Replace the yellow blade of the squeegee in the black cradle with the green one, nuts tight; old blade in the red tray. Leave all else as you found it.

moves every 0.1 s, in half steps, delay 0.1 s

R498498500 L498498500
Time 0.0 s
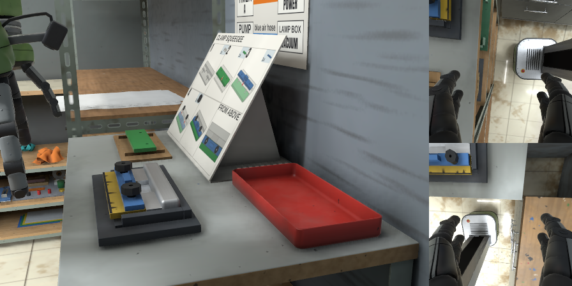C514 R444533367506599513533510406126t518426647i518574647m482574647r482426647e372501377 L405540468509598482407502465126t518574647i518426647m482426647r482574647e327504474

B504498500
B514492498
B527485497
B539479496
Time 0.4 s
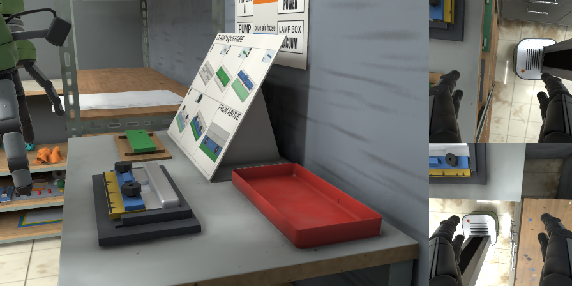C514 R447532366507599512533509406126t518426647i518574647m482574647r482426647e375501376 L408539467510598482406503465126t518574647i518426647m482426647r482574647e330504473

B545476495
L513504498 B547475494
B543477495
B534482496
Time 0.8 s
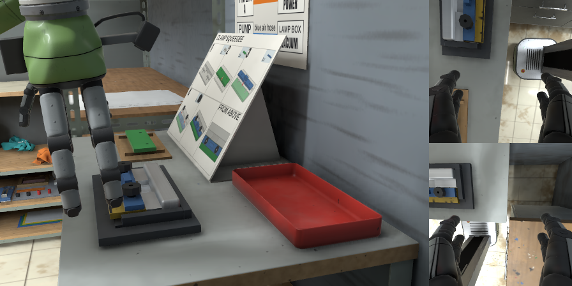C514 R471534361506599513532510406126t518426647i518574647m482574647r482426647e395501373 L434540463508598482406502466126t518574647i518426647m482426647r482574647e352504470

B522488497
B509495499
hold
hold
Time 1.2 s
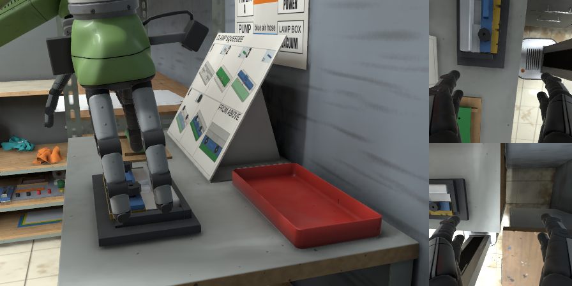C514 R479533359506599513531510405126t518426647i518574647m482574647r482426647e406501371 L442540460508598482406502467126t518574647i518426647m482426647r482574647e363504468

hold
hold
hold
hold
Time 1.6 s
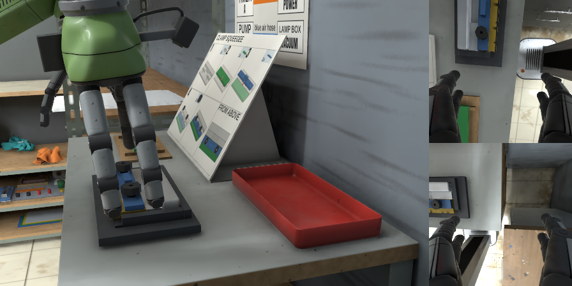C514 R478533359506599512531510405126t518426647i518574647m482574647r482426647e406501371 L441540461509598482406502467126t518574647i518426647m482426647r482574647e363504469

hold
hold
hold
R502498502498490498500t500503500i500498500m500498500r500502500 L498500500500512498500t500497500i500503500m500503500r500497500
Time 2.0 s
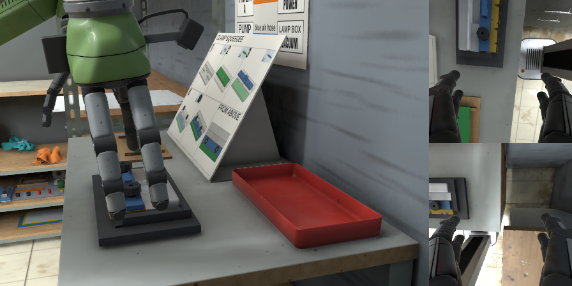C514 R478533359506599512531510405126t518426647i518574647m482574647r482426647e406501371 L441540461509598482406502467126t518574647i518426647m482426647r482574647e364504469

R508500503497478493500t500508500i500492500m500492500r500508500 L502500498503524496500t500492500i500509500m500509500r500491500
R513500504496464489500t500512500i500488500m500488500r500512500 L507500495505538493500t500488500i500512500m500512500r500488500e508500499
R515500505494452487500t500510500i500489500m500489500r500511500 L505502493506552491500t500490500i500511500m500511500r500489500
R519498506491438484500t500508500i500489500m500489500r500511500 L506500491508564489500t500492500i500511500m500511500r500489500
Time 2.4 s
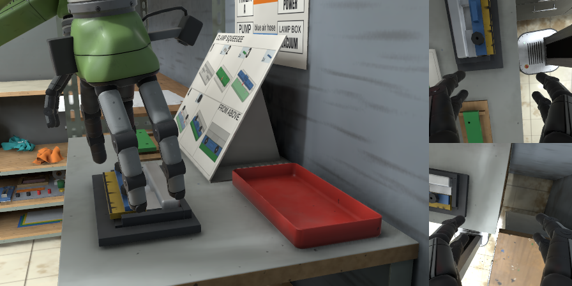C514 R481533360510599512551505414111t518437647i518563647m482563647r482437647e407502371 L442540460508598482401506489111t518564647i518437647m482437647r482563647e364504469

R523496508489428482500t500505500i500489500m500489500r500511500e502502500 L506500491508574487500t500494500i500511500m500511500r500489500e513500498
R523498508487426481500t500505500i500489500m500489500r500511500e502500502 L506500491508578487500t500495500i500511500m500511500r500489500e513500498
R525498509485426479500t500506500i500489500m500489500r500511500e500500502 L508500489508580487500t500494500i500511500m500511500r500489500e513500498
R527498509483426479500t500507500i500489500m500489500r500511500e500504502 L508500489508580489500t500493500i500511500m500511500r500489500e513496498
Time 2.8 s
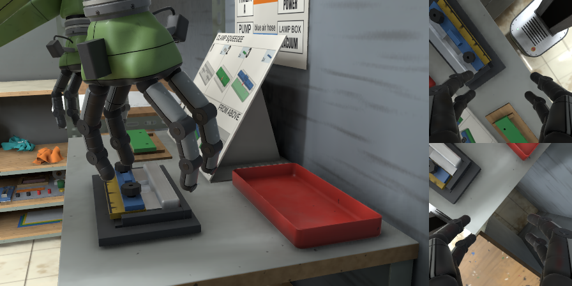C514 R487533361517598510588490453090t518444647i518550647m482550647r482450647e407503371 L444540458508598484412514545089t518555647i518450647m482450647r482550647e366503468

R525500509481426480500t500508500i500489500m500489500r500511500e500504502 L506502489508580489500t500492500i500511500m500511500r500489500e513500498
R525498507479426482500t500509500i500489500m500489500r500511500e500504502 L508500489508580489500t500491500i500512500m500512500r500488500e513498498
R523498506479426482500t500509500i500488500m500488500r500512500e502502502 L508500489508580489500t500491500i500512500m500512500r500488500e513500496
R523498508477428482500t500509500i500488500m500488500r500512500 L508500491508578489500t500491500i500512500m500512500r500488500e509496497
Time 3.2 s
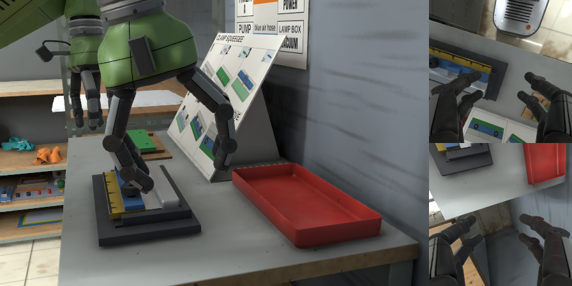C514 R493533363526596508596474511066t518455647i518537647m482537647r482463647e408503372 L447541455506599486456515588065t518545647i518464647m482464647r482536647e369503468

R523498508475428481500t500509500i500488500m500488500r500512500 L506502491508580491500t500491500i500512500m500512500r500488500e509496497
R525498509473428483500t500512499i500494499m500494499r500506499 L506500489508580491500t500488500i500506500m500506500r500494500e511496496
R525500509471428483500t500512499i500495499m500495499r500505499 L508500489506580491500t500488500i500505500m500505500r500495500e511500496
R525498509471428483500t500505500 L508500491506582491500i500502500m500502500r500498500e511498496
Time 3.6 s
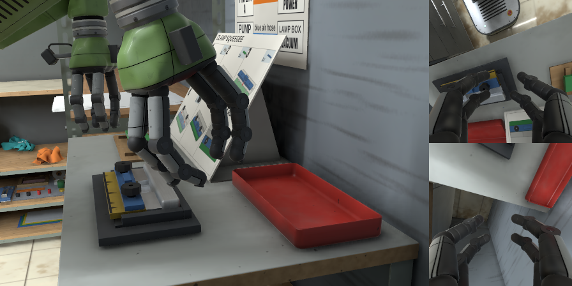C514 R499533365534594506570470565041t518468647i518525647m482525647r482475647e407503372 L449541453505599489516510598041t518532647i518475647m482475647r482525647e372502467

R525498507468430484500t500507498i500484496m500484496r500516496 L508500491508580491500t500491497i500516495m500516495r500484495e513498496
R525496507466430484500t500501500i500499500m500499500r500501500 L508500489507580493500t500497500i500501500m500501500r500499500e515498495
R525498509466430484500t500504500 L508502489505580493500t500493499i500508498m500508498r500492498
R525500511464430485500t500510498i500491497m500491497r500509497 L508500489505582493500t500500501i500493502m500493502r500507502e509496496
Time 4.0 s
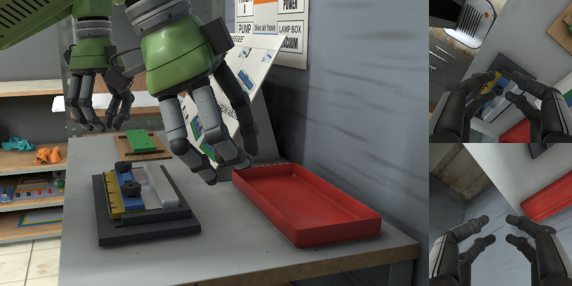C514 R506533366543590504522485596028t518474646i518518645m482518645r482482645e408503373 L451541451504599491570504571024t518523646i518483645m482483645r482517645e375501466

R525500509462432485500t500500501i500503501m500503501r500497501 L508500491505582493500i500495501m500495501r500505501e513496496
R523498506460434485500t500499501 L508500491505580493500e511498494
R523498508458434486500 L506502489505580495500e513498494
R525498509458434486500 L506500489505582495500e515498495
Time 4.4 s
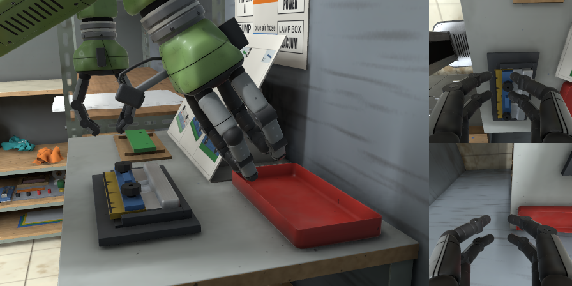C514 R512533368550586502470515594028t518477646i518521646m482521646r482479646e408504373 L453542449503600492599498516028t518523646i518478646m482478646r482522646e377500465

R525498509456434486500 L508500491505582495500e513498494
R525498509454436486500i500501500m500501500r500499500 L508500491505580495500
R525498509453438488500 L508500489505580495500
R525498509451438487500 L508500489505582497500e511492494
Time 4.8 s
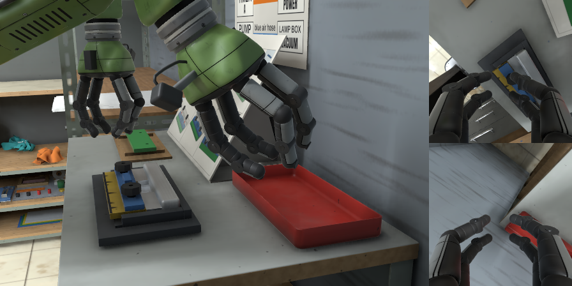C514 R519533370558582501434547558030t518477647i518523647m482523647r482477647e408504374 L455542446502600495589496455029t518523646i518478646m482478646r482522646e380499464

R525498509451440487500 L506500491505582497500e513498494
R523498508451442489500 L508500491505582497500e511500494
R521498508455448490500 L508500489504580499500e513496494
R517498505463460491500 L508500489502580498500e513496494
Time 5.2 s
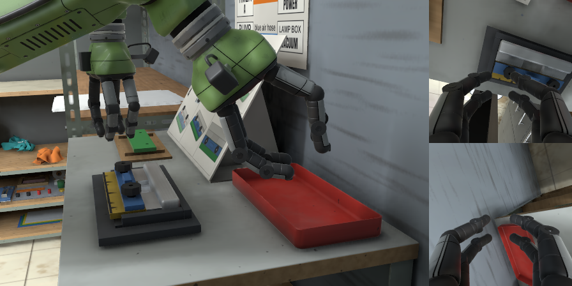C514 R525533371564577499424564504030t518477647i518523647m482523647r482477647e410505374 L458543444501600497546497411029t518523646i518478646m482478646r482522646e383498463

R511498504473470493500 L506500491502580498500e511496494
R506500503480478496500 L506500491502578498500
R504498503484484497500 L505502493502572498500
R502498502491492496500 L505500493502558498500
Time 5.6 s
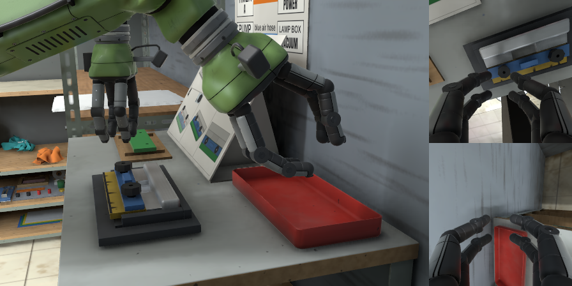C514 R528533372568574499429565474030t518477647i518523647m482523647r482477647e410505375 L460543442501600499487499401029t518523646i518478646m482478646r482522646e386496461

L503498494502544500500
R496498501500500500500 L500500498502532500500
L500500498500524500500
L500498500500514500500
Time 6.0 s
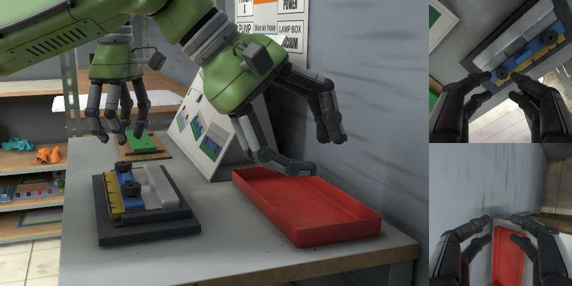C514 R528533372568573498430565471030t518477647i518523647m482523647r482477647e410505375 L461543441500600500457500410029t518523646i518478646m482478646r482522646e387494460

hold
hold
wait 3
R496496501 L496498501
hold
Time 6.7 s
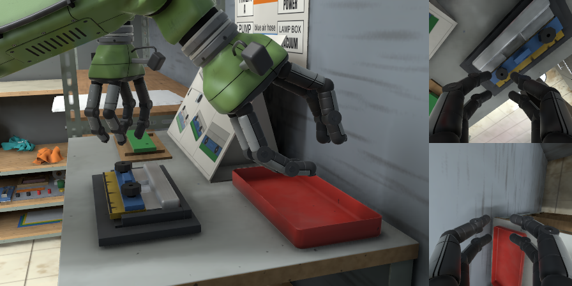C514 R528533372568573498430565471030t518477647i518523647m482523647r482477647e410505375 L461543441500600500453500411029t518523646i518478646m482478646r482522646e387494460

hold
hold
L498512500
L498524498500502500500
L499532496
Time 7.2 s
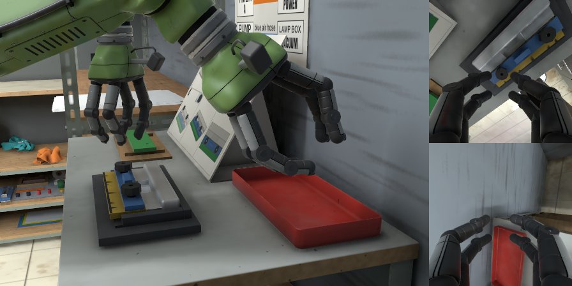C514 R528532372568573498430565471030t518477647i518523647m482523647r482477647e410505375 L461544441500600500454500411029t518523646i518478646m482478646r482522646e387494460

L498538498498502500500
L496536499
L496528501
L498520502
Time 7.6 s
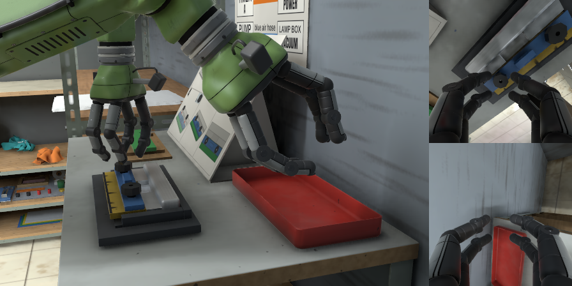C514 R528532372568573498430565471030t518477647i518523647m482523647r482477647e410505375 L461552440500600500452500412029t518523646i518478646m482478646r482522646e387498460

L498514502
L498506500
hold
hold
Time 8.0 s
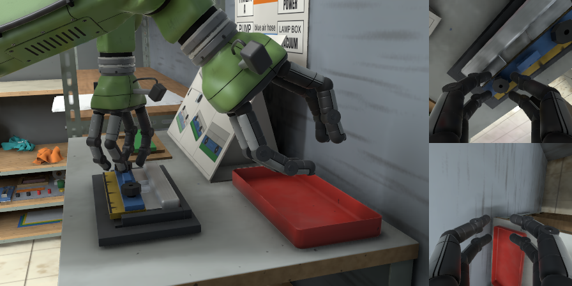C514 R528532372568573498430565471030t518477647i518523647m482523647r482477647e410505375 L461556440500600500452500412029t518523646i518478646m482478646r482522646e387500460

hold
Lt500495500i500505500m500505500r500495500
hold
Lt500495500i500505500m500505500r500495500
Lt500495500i500505500m500505500r500495500
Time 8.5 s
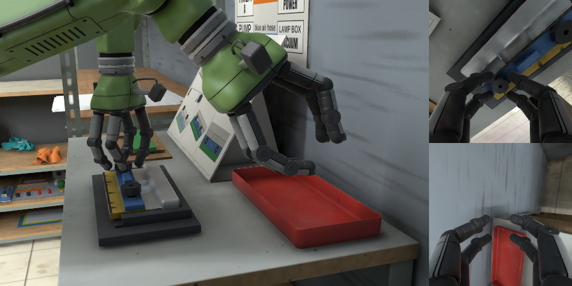C514 R528532372568573498430565471030t518477647i518523647m482523647r482477647e410505375 L461556440500600500452500412021t518518646i518482646m482482646r482518646e387500460

Lt500495500i500505500m500505500r500495500
Lt500495500i500505500m500505500r500495500
Lt500495500i500505500m500505500r500495500
Lt500495500i500505500m500505500r500495500
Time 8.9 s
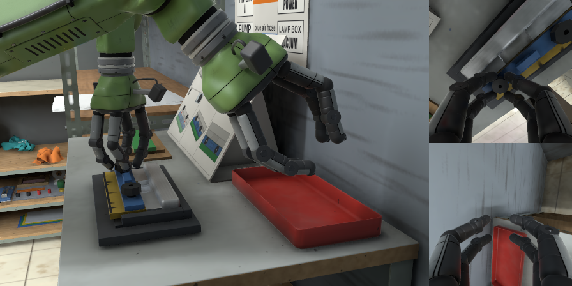C514 R528532372568573498430565471030t518477647i518523647m482523647r482477647e410505375 L461556440500600500452500412009t518512646i518487647m482487647r482513647e387500460

Lt500495500i500505500m500505500r500495500
Lt500495500i500505500m500506500r500495500
L498500502500496500500t500495500i500506500m500506500r500494500
L498500502500488500500t500495498i500508497m500508497r500492497
